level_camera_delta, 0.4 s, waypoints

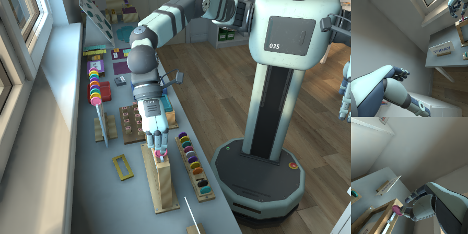R -45 434 444, 1 100 -6, 22 -6 -97, 4, tips 13 28 104, 13 52 105, 6 37 62, -9 34 55. L 340 322 449, 0 100 0, 39 0 92, 81, tips 13 10 103, 18 -89 104, 3 -89 105, -11 -90 102. Base. Camera 1395, -2 62 79, 100 3 0

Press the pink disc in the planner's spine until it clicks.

R500508500500500500501t500499500i500500501m500500500r500500500 L499501498 B500500500
